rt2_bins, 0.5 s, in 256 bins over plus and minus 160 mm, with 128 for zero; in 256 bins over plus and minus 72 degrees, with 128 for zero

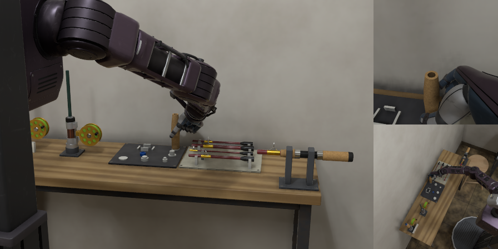R 659 -134 58, 4 62 -78, 100 -8 0, 26, tips 13 12 105, 13 66 105, 6 36 62, -8 34 55, -18 32 50. Base. Camera -802 -627 537, 91 29 -28, 30 -95 0

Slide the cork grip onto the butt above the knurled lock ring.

0 129 128 126 128 128 128 203 128 134 128 128 122 128 128 128 128 128 128 128 128 128 128 128 128 128
